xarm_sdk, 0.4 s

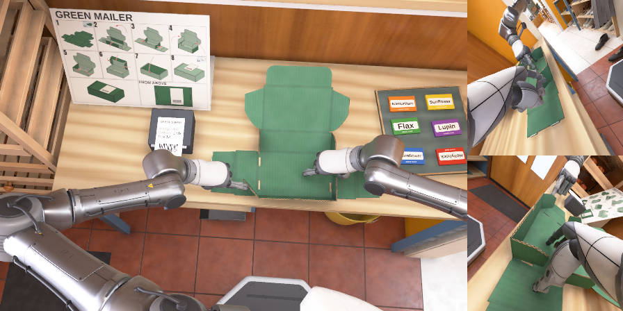R 511 -81 17, 4 1 -100, 5 100 1, 63, tips 10 -4 133, 16 103 136, 7 48 69, -11 46 62. L 462 207 39, 14 -14 -98, -10 98 -16, 0, tips 27 -85 102, 32 -117 131, 6 -44 70, -11 -40 64. Base. Camera 128 144 1246, 33 3 -94, 7 -100 -1
right.set_servo_cartesian([511.2, -80.8, 16.7, 179.4, 2.3, 177.0])
right.set_gripper_position(517)
right.move_thumb(9.8, -3.5, 133.5)
right.move_index(16.0, 103.3, 135.8)
right.move_middle(6.7, 48.1, 69.5)
right.move_ring(-10.9, 45.9, 61.6)
left.set_servo_cartesian([461.7, 207.1, 39.1, -171.0, 7.4, -173.2])
left.set_gripper_position(0)
left.move_thumb(27.2, -85.3, 101.8)
left.move_index(31.8, -117.5, 131.1)
left.move_middle(5.5, -43.5, 70.2)
left.move_ring(-10.6, -40.4, 63.5)
base.move(0.0, 0.0, 0.0)

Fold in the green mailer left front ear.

right.set_servo_cartesian([511.2, -82.8, 3.7, 180.6, 2.0, 176.8])
right.set_gripper_position(390)
right.move_thumb(9.8, 1.0, 134.5)
right.move_index(16.0, 100.8, 135.8)
right.move_middle(6.7, 47.4, 74.5)
right.move_ring(-10.9, 44.1, 66.0)
left.set_servo_cartesian([469.1, 154.2, 43.7, -173.9, -1.8, -173.1])
left.move_thumb(27.4, -85.6, 102.3)
left.move_index(30.8, -119.6, 130.6)
left.move_middle(5.7, -43.6, 69.1)
left.move_ring(-10.5, -40.4, 63.8)
base.move(0.1, 0.0, 0.0)
